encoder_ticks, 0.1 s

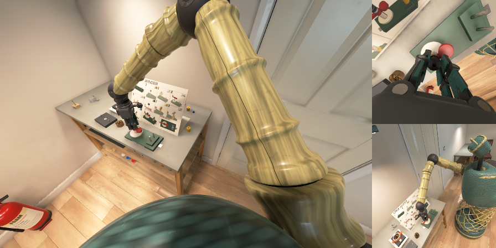R joints 127 -8 42 90 142 50 155, 706 191 99, 0 0 -100, -100 8 0, 24. Torso joints 585. Base. Camera 130 -16 635, 69 -14 -71, -20 -98 0
3495,1963,2522,3073,3661,2614,3808,24,585,0,0,2048

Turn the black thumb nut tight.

3498,1959,2520,3075,3659,2615,3812,42,585,0,0,2048
